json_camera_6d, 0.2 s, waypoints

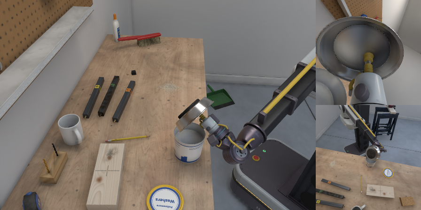R 116 9 830, -67 -74 10, 57 -60 -57, 0. Camera 746, 0 -77 -64
{"arm": {"position": [0.116, 0.009, 0.830], "rotation": [-0.478, 0.320, -0.818, 0.569, -0.597, -0.566], "gripper": 0.000}}

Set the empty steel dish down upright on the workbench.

{"arm": {"position": [0.116, 0.003, 0.836], "rotation": [-0.485, 0.305, -0.820, 0.547, -0.625, -0.556], "gripper": 0.000}}
